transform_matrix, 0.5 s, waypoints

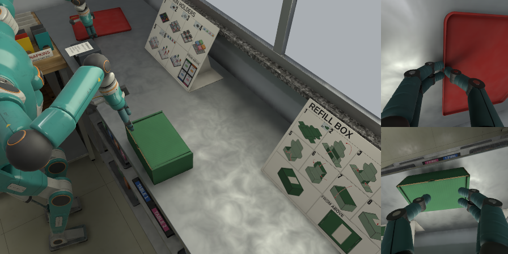R 418 -316 177, 24 0 -97, -1 100 0, 53, tips 0 -36 146, 12 34 147, -12 34 147. L 435 542 20, 14 19 -97, 3 98 20, 0, tips 0 7 145, 12 -8 146, -12 -7 146. Base. Camera 316 -1119 948, 26 65 -72, 93 -38 0
right matrix: -0.971 -0.010 0.238 0.418 -0.009 1.000 0.004 -0.316 -0.238 0.001 -0.971 0.177; gripper: 0.053; thumb: 0.000 -0.036 0.146; index: 0.012 0.034 0.147; middle: -0.012 0.034 0.147
left matrix: -0.990 0.032 0.140 0.435 0.059 0.979 0.194 0.542 -0.131 0.201 -0.971 0.020; gripper: 0.000; thumb: 0.000 0.007 0.145; index: 0.012 -0.008 0.146; middle: -0.012 -0.007 0.146
base: 0.000 0.000 0.000

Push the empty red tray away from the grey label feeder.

right matrix: -0.971 -0.010 0.237 0.418 -0.009 1.000 0.004 -0.316 -0.237 0.002 -0.971 0.177; thumb: 0.000 -0.036 0.145; index: 0.012 0.035 0.147
left matrix: -0.990 -0.013 0.137 0.529 0.015 0.979 0.204 0.589 -0.137 0.204 -0.969 0.020; thumb: 0.000 -0.010 0.135; index: 0.012 0.006 0.140; middle: -0.012 0.007 0.139
